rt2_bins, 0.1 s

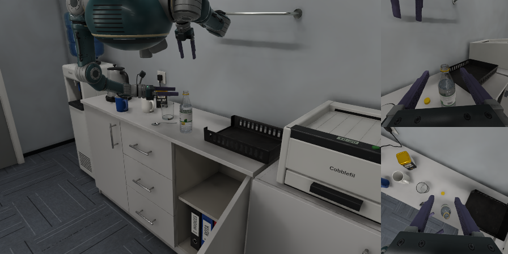R 424 -67 1167, 37 -3 -93, -8 -100 0, 52. L 307 -35 1015, 49 -87 -7, -87 -50 0, 80. Camera -889 -497 1357, 88 28 -38, 30 -95 0

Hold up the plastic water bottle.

0 128 128 121 128 128 128 89 128 128 121 128 128 128 0
